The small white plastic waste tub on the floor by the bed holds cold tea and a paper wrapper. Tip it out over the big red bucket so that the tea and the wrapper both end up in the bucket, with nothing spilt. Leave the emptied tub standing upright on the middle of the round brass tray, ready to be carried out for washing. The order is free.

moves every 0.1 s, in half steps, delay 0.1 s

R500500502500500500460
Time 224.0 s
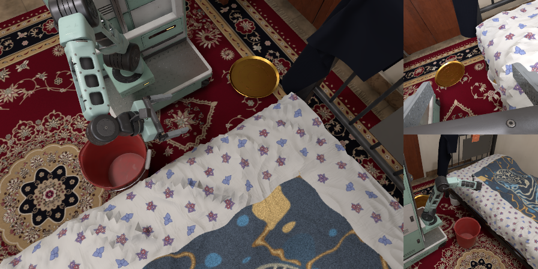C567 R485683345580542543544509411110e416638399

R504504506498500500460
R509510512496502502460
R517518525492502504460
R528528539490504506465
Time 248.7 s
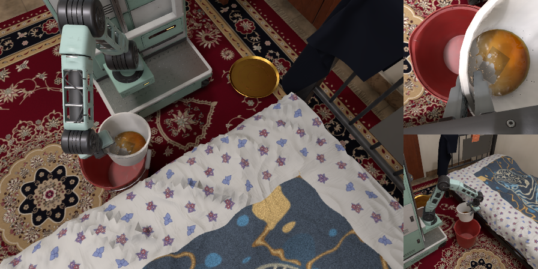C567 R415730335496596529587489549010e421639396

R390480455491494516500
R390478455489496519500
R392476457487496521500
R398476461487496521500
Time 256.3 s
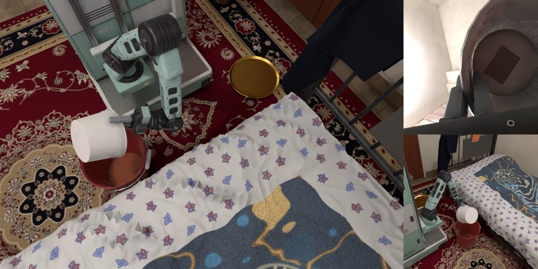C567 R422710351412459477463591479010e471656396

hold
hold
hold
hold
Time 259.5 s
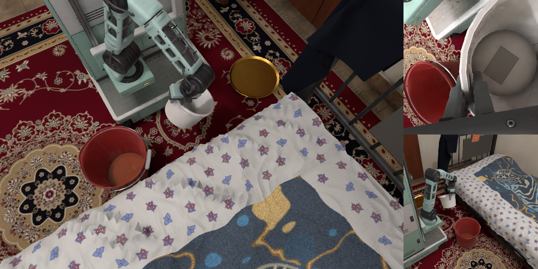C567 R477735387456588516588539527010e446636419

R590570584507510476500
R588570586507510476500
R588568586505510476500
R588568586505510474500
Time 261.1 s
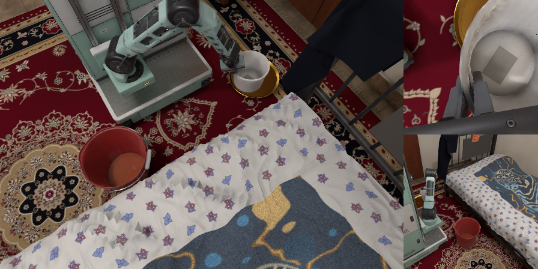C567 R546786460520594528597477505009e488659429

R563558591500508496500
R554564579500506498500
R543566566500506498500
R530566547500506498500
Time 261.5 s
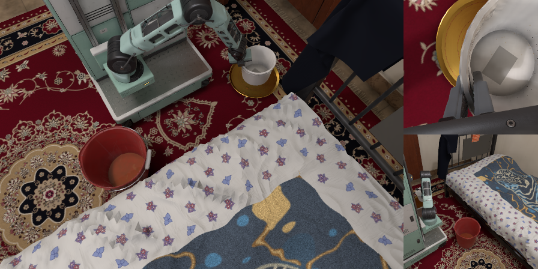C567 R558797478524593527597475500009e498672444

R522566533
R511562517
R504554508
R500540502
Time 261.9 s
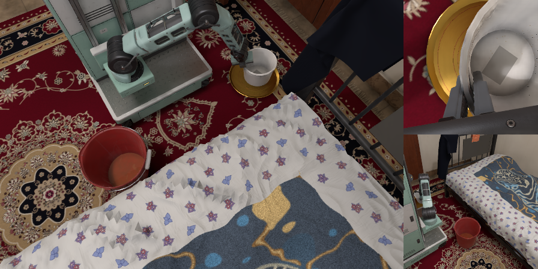C567 R562810484525593526597475498009e504684451

R498528500
R500516500
R500510500
R500504500
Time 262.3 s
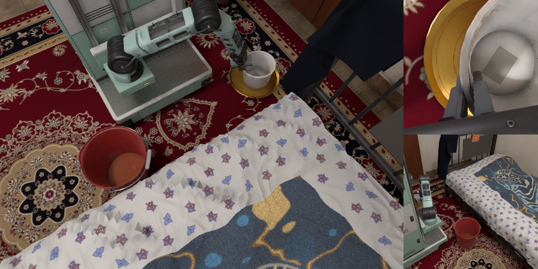C567 R562815484525593526597475498010e507689450

hold
hold
R500504498500500498540
R500504500500500500540
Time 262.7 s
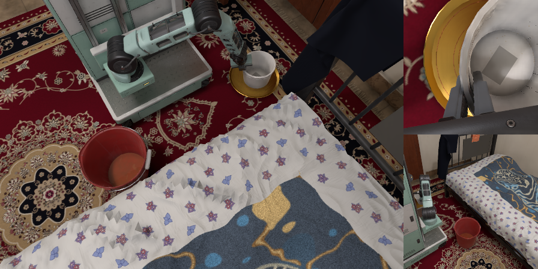C567 R562815484525593526597475498009e507689450

R500504500500502500540
R500504502500500500540
R500504500500500500540
R500502500500500500540
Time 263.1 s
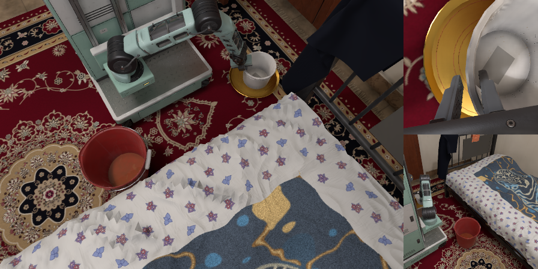C567 R562815484525593527597475498039e507689449

R500500500500500500517
hold
hold
hold
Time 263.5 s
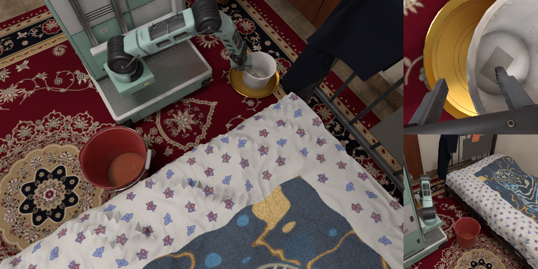C567 R562815484525593527597475498066e507689449

hold
hold
hold
Re500496490
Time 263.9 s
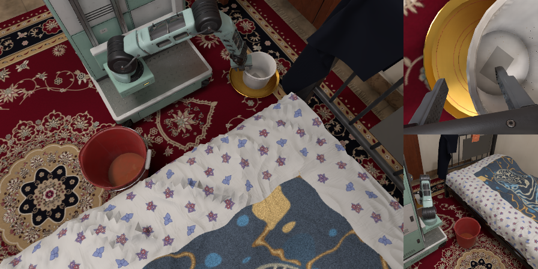C567 R562815484525593527597475498066e507689449

hold
R500496498
R498486498
R496470494500502500500e486466493
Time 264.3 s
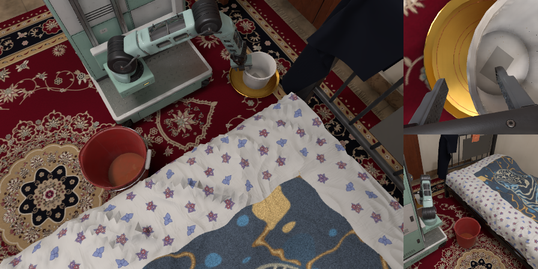C567 R562815484525593527597475498066e507689448

R492454492500504500500e478452495
R494442490498508502500e470444505
R500438490498514504500e465444520
R512446491498522508500e470456534
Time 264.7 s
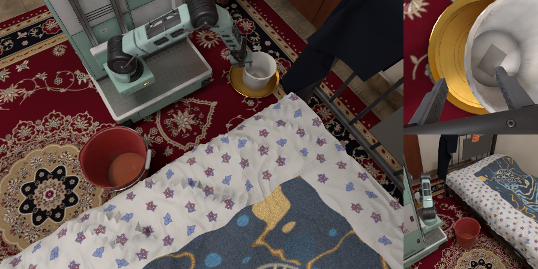C567 R561804482525593525597475494066e503681447

R524460495499530512500e476476547
R536476498497536514500
R544488502497542516500
R548498504497546516500e503534560
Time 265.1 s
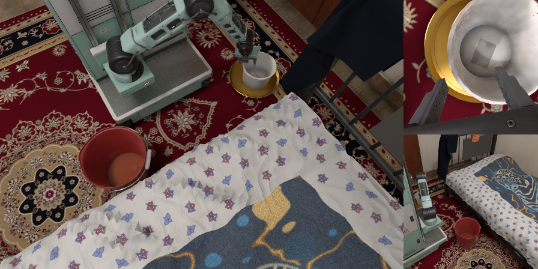C567 R567796481522596519595483473066e499677456

R550506504497548518500
R550510504497548518500
R550512506497548516500
R544516504497544514500
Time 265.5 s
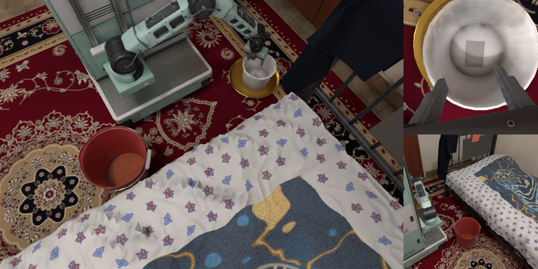C567 R577797482514598510582494443066e501687467

R538516502497536512500
R528512503498528510500
R520508503498520506500
hold
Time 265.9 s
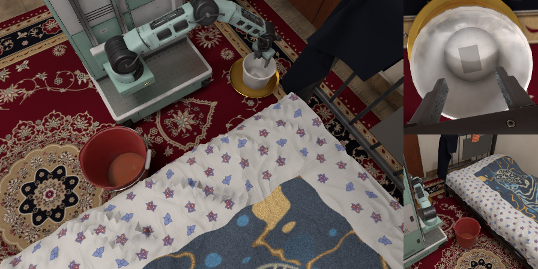C567 R584800483507600506566499425066e505700471

R504504500500504500500
hold
R500500500500500500500
hold
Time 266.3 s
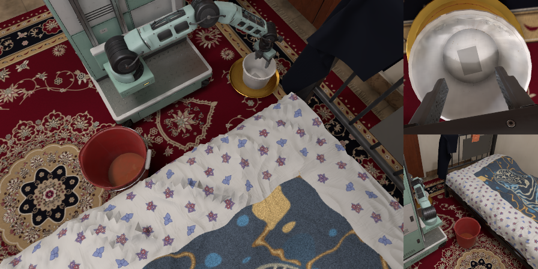C567 R585800483507600505563500423066e506703471

hold
R500512502
R500524502500498500500
R500546504
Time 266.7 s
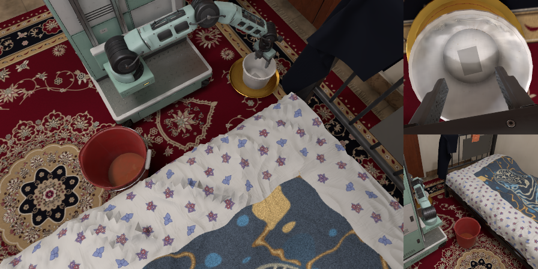C567 R585801483507600505564500423066e506704471

R498562506500498500500
R496578508500496500500
R498586506
R498588504
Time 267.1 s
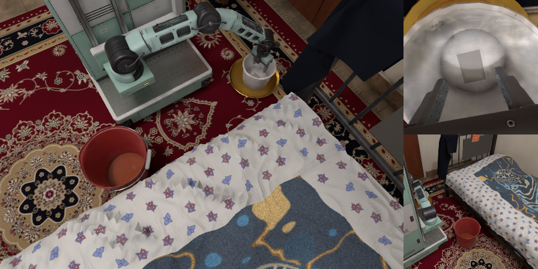C567 R584814484506600505566500425066e507712471

R498584504500498500500
R500574502
R502560500
R502544500
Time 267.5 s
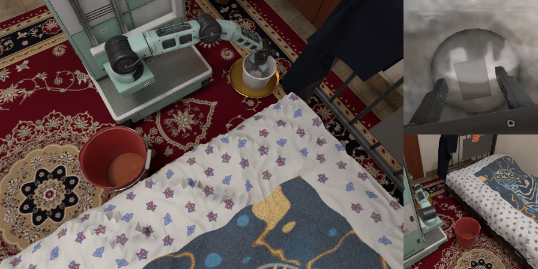C567 R584830485506600505567500425066e509726470

R500530500
R500518500
R500510500
hold
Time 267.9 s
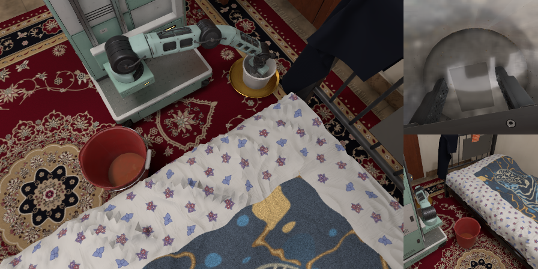C567 R584836485506600505567500425066e509733469

hold
hold
R500504500500500498460
R500504500500500498460
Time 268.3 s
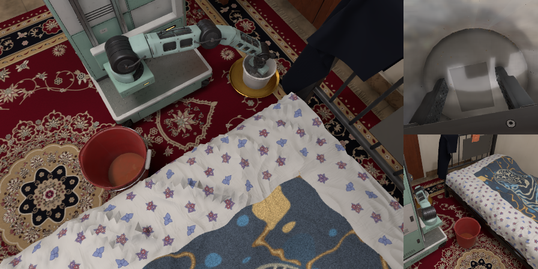C567 R584836485506600505567500425066e509733469

R500504500500500500460
hold
hold
R500504500500500500460
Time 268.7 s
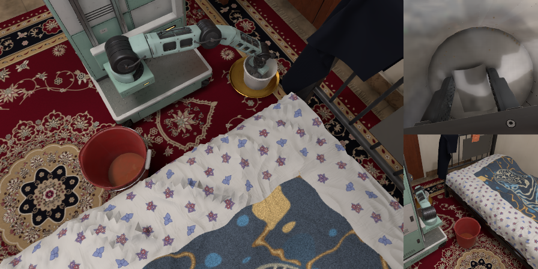C567 R584836485506600506566500425032e509733469

R500506500500500500490
R500506500500500500490
R500506500500500500490
hold
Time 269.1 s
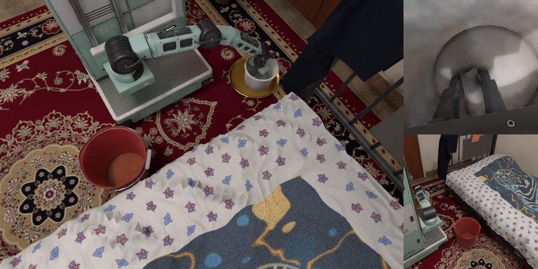C567 R585836485506600506566500425014e509733469

R498506500500500500495
hold
R498508500
hold
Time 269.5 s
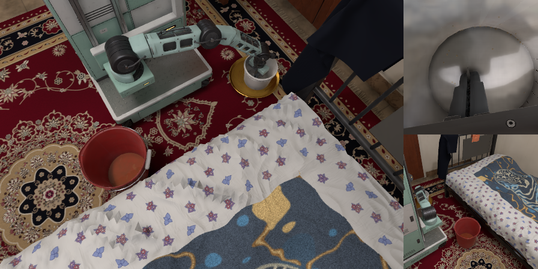C567 R585836485507600506566500425002e509733469

hold
hold
R498500500
R498490500
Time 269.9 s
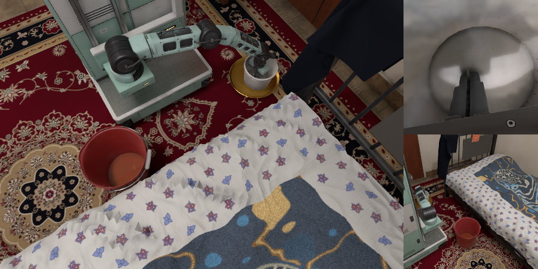C567 R585836485507600506566500425002e509733469

R500472500
R502452500
R500436500
R500424500
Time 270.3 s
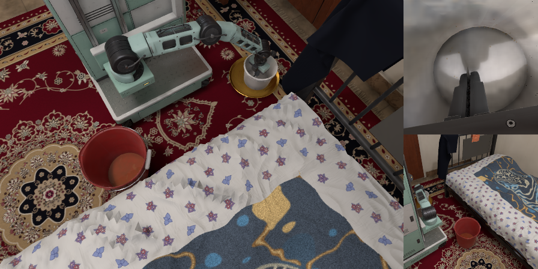C567 R584829485507600506566500425002e509728470

R500412500
R498402498
R496400496500498500500
R489406489500494500500
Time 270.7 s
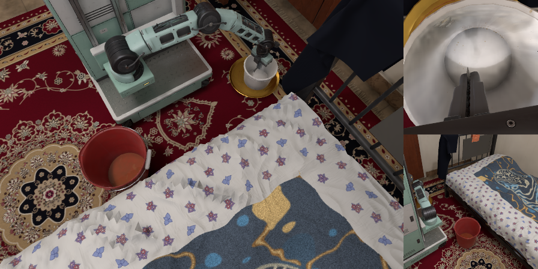C567 R584810485507600506566500425002e508712471

R479416477502488502500
R468426464502482504500
R455438448504476504500
R443448435504470504500
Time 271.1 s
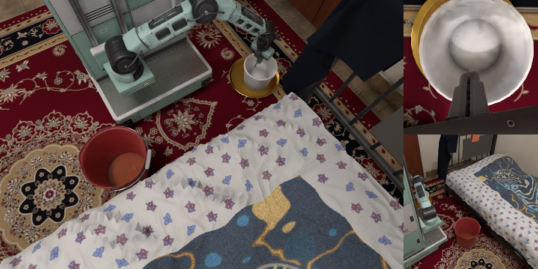C567 R579793479505600508574502432002e504695468

R430458421506464506500
R422466412506458506500
R417472406506456506500
R415472406506456506500
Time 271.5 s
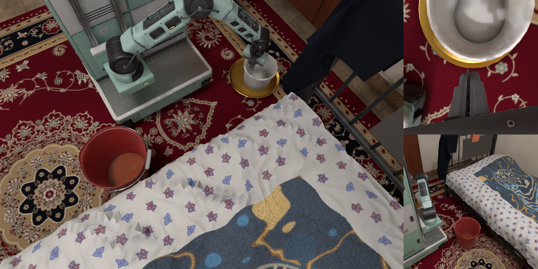C567 R565785462500599513589506454002e499677456

R411472406506456506500
R409474408506454506500
R409474408506454506500
R407474408506456508500
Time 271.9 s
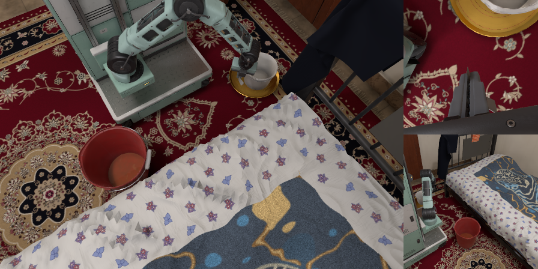C567 R549779446493599516598510480002e492664441

R405472411506456508500
R404472413506456508500
R404472413506454506500
R402472413508454506500
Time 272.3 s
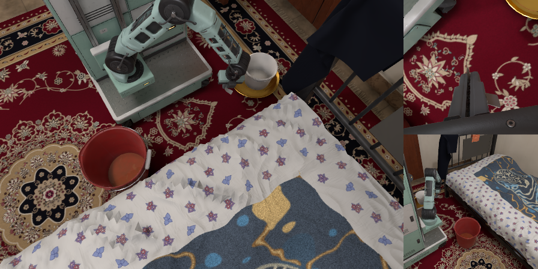C567 R528773425483597516598515516002e483655428

R400472415506456506500
R400472417506456506500
R400472417506454508500
R400472419506454508500
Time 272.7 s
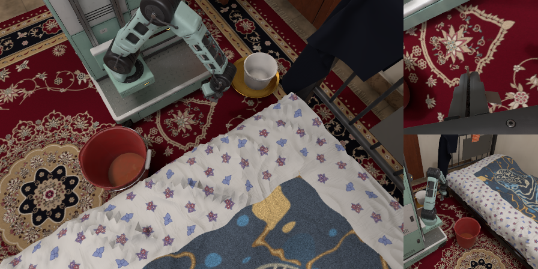C567 R508767407475596515587516547002e472648419

R396472419506456506500
R396472419506456506500
R396474421506454506500
R396474423506454506500
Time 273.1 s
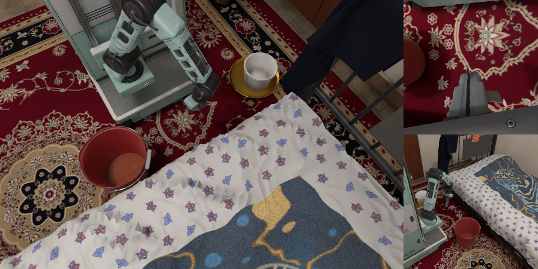C567 R487761390467594510567516572002e460643414

R394478425506454506500
R392480425506454508500
R392484425506452508500
R392486425506452506500
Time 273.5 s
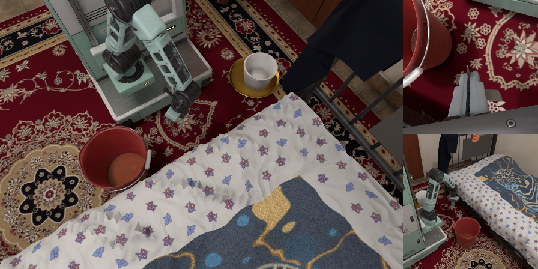C567 R465756375461592503539514591002e450639412

R390492427506452506500
R388494427506450506500
R388496427506450506500
R390496427506450506500
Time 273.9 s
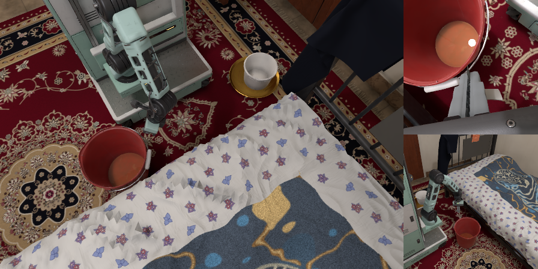C567 R443754360459591494506509599002e441637411

R390500429506450506500
R395504433504450506500
R407516441504456506500
R421528450504462506500
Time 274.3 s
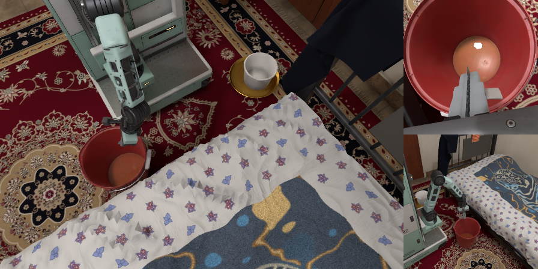C567 R421754345459590484471504596002e434636408

R438544459502470504500e508516456
R452556468502478502500
R471564479500486502500
R483566489500492502500
